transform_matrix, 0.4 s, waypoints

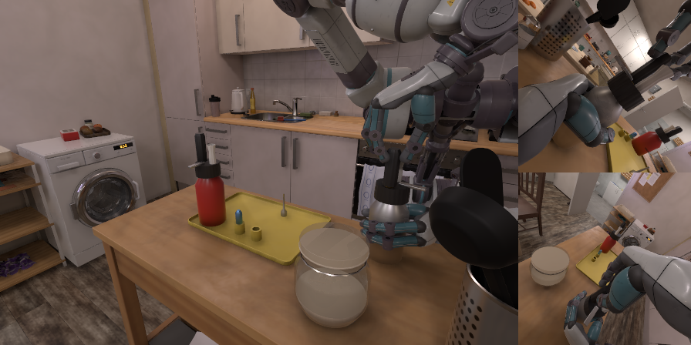R 570 -209 248, 0 -1 -100, -11 -99 1, 17, tips 21 36 153, 30 72 154, 6 75 154. L 548 -236 82, -2 -100 -8, -100 2 1, 43, tips 22 -22 152, 30 -89 154, 6 -82 153. Base. Camera 1152 -271 409, -88 -33 -34, -34 94 -3
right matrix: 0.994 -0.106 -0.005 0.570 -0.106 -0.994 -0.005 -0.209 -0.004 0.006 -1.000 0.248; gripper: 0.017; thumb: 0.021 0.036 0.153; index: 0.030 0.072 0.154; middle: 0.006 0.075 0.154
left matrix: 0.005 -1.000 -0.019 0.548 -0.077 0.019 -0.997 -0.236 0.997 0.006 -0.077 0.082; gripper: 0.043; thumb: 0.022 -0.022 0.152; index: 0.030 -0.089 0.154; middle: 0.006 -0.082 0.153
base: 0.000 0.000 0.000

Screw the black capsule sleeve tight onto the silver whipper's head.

right matrix: 0.996 -0.091 -0.008 0.570 -0.091 -0.996 -0.006 -0.209 -0.008 0.007 -1.000 0.248; thumb: 0.021 0.035 0.153; index: 0.030 0.073 0.154; middle: 0.006 0.076 0.154
left matrix: 0.000 -1.000 -0.019 0.549 -0.071 0.018 -0.997 -0.236 0.997 0.001 -0.071 0.079; gripper: 0.028; thumb: 0.020 -0.036 0.150; index: 0.030 -0.079 0.152
